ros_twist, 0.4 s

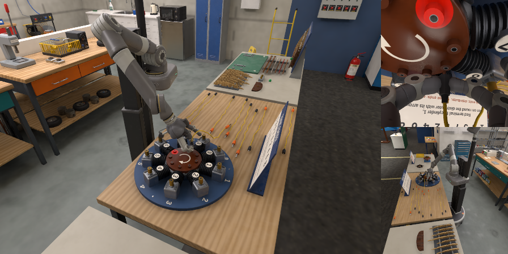R 369 -429 942, 55 6 -83, -9 100 2, 7, tips 0 -16 158, 30 94 176, 0 15 161, -30 94 177. Base. Camera 525 -1292 1644, -16 82 -56, 98 18 0

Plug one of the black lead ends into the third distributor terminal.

twist: {linear: {x: -0.001, y: 0.004, z: -0.010}, angular: {x: 0.05, y: -0.02, z: 0.00}}
gripper: {position: 0.000}
thumb: {thumb_x: 0.000, thumb_y: 0.000, thumb_z: 0.000}
index: {index_x: 0.000, index_y: 0.000, index_z: 0.000}
middle: {middle_x: 0.000, middle_y: 0.000, middle_z: 0.000}
ring: {ring_x: 0.000, ring_y: 0.000, ring_z: 0.000}
cmd_vel: {linear: {x: 0.000, y: 0.000}, angular: {z: 0.000}}
